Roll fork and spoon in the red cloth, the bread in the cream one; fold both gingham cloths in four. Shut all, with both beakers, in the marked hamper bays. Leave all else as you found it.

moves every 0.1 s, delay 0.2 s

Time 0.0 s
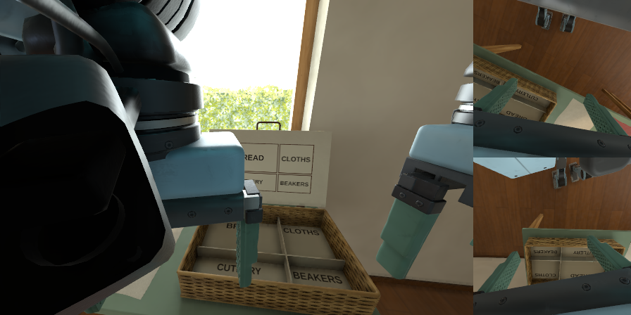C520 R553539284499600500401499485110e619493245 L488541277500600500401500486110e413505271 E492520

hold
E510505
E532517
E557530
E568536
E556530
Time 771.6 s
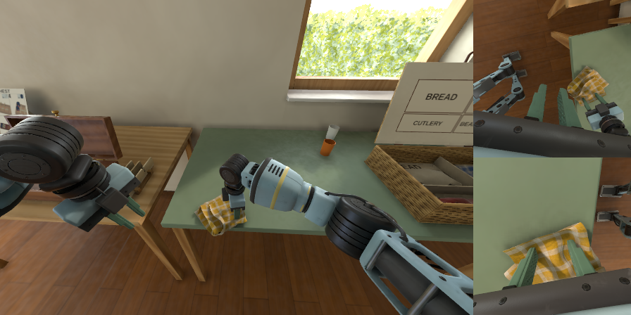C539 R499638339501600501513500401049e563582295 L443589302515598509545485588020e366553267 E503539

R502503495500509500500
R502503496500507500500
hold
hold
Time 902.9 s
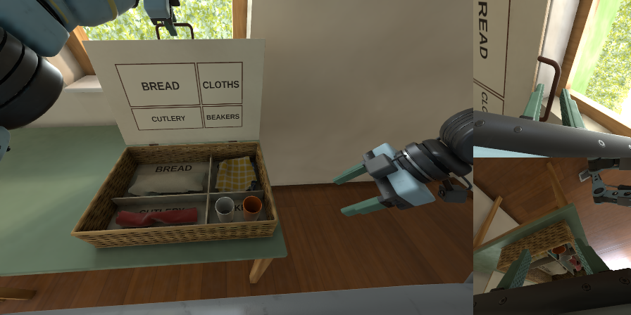C546 R561586303453588510480500402072e645548248 L456520403495567574496426567027e437516296 E497546

hold
L500500500500500500497
L500500500
L500500500500500500497
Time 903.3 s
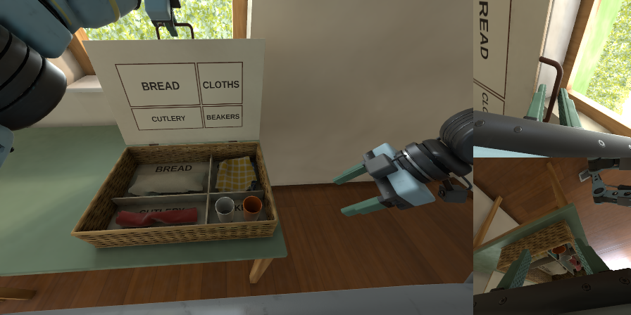C546 R561586303453588510480500402072e645548248 L456521403495567574496426567021e438516296 E497546

hold
L500500500500500500497
hold
L500500500500500500497
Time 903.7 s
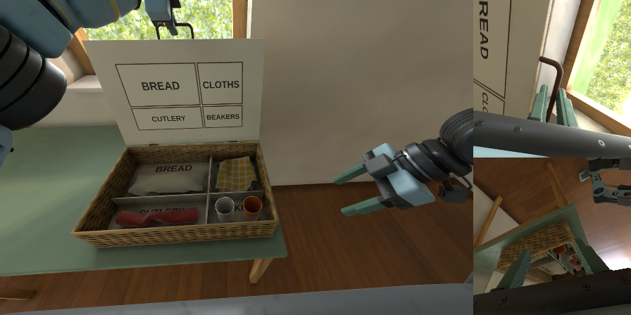C546 R561586303453588510480500402072e645548248 L456521403495567574496426567015e438516296 E497546

hold
L500501500500500500497
hold
hold
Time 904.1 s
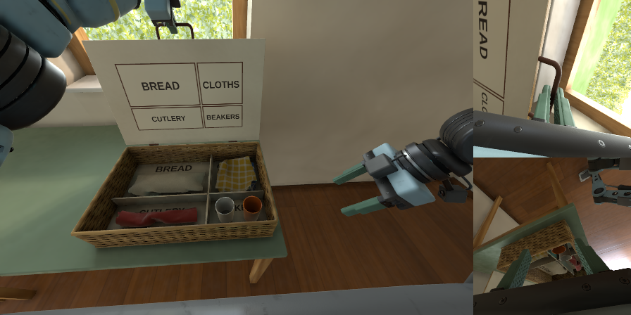C546 R561586303453588510480500402072e645548248 L456520403495567574496426567008e438516296 E497546

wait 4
L500501499
L500501497499500499500
L500501495
L501502495498499499500
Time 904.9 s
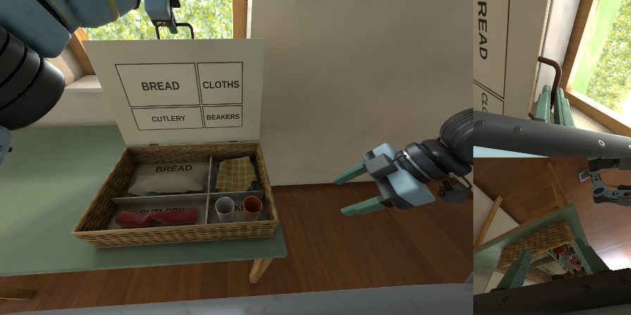C546 R561586303453588510480500402072e645548248 L456520403495567574496426567007e437516296 E497546

L501502495
L501502494
L501502494498500499500
L501503494
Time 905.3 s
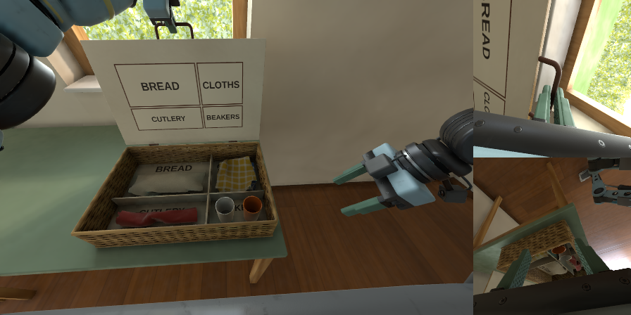C546 R561586303453588510480500402072e645548248 L456520401495568573496426568007e434516295 E497546

L501503495498499499500
L501503496
hold
L501504499
